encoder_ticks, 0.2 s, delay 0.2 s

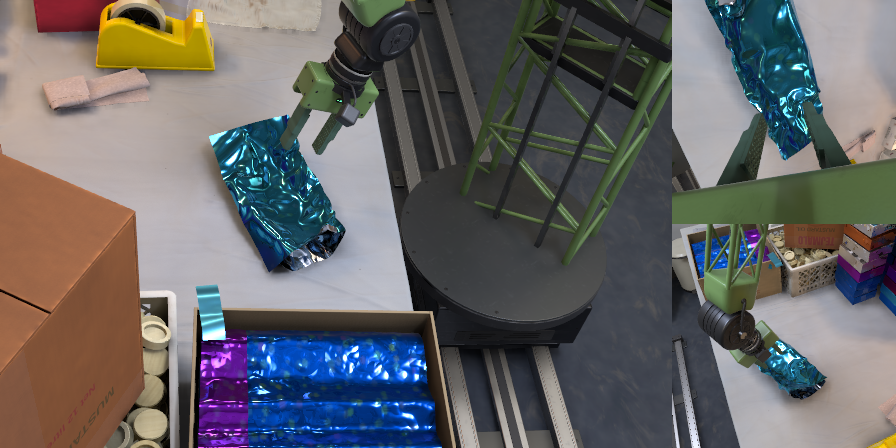R joints 11 70 136 9 -47 100, 640 -137 852, 33 -18 -93, 81 -44 38, 48. Torso joints 938. Base. Camera 1455 486 1821, -56 -37 -74, -65 75 13
2169,2843,3591,2150,1512,3190,48,938,0,0,2048

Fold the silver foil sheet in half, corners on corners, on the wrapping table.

2172,2836,3575,2144,1560,3185,87,938,0,0,2048
